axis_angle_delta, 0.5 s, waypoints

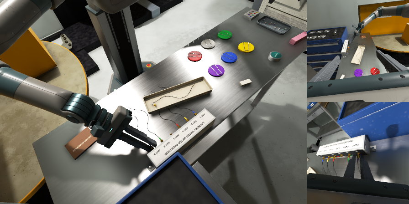R 717 -393 32, 66 38 -64, -6 -83 -56, 15. L 646 162 292, -6 -92 -38, -100 4 5, 128. Camera 901 -471 600, -46 30 -84, 67 74 -10

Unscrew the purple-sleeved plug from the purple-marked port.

right position: 0.2 -0.3 0.1; rotation: 0.99 -0.11 -0.03 17.7; gripper: 0.0
left position: 0.0 0.0 0.0; rotation: -0.41 -0.91 -0.05 0.1
